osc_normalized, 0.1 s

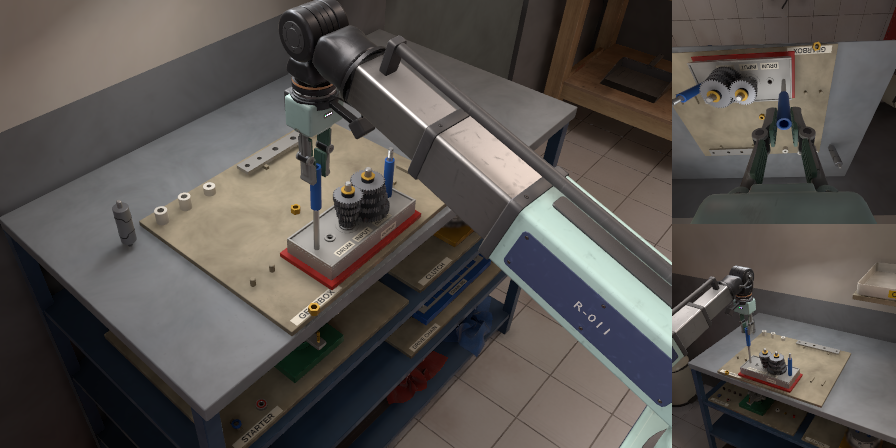R 697 -41 220, 0 0 -100, -2 100 0, 17. Base. Camera 125 540 826, 50 -55 -66, -73 -68 1

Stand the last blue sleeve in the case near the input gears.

[0.002, 0.000, -0.083, 0.000, 0.000, 0.000, 0.81, 0.000, 0.000, 0.000]
